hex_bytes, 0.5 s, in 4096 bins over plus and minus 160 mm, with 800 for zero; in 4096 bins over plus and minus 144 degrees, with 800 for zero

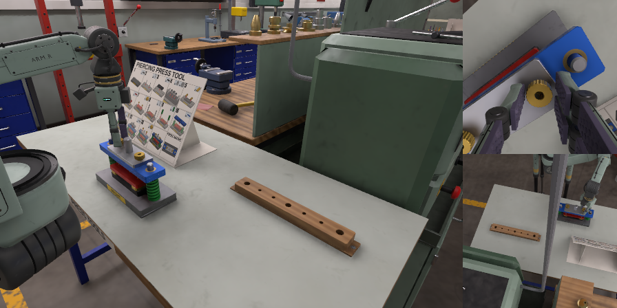R -304 339 722, 0 100 0, -17 0 99, 31. Base. Camera 485, 1 47 88, 100 -2 0

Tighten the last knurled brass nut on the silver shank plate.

7FE8028028008004AEBED800800800
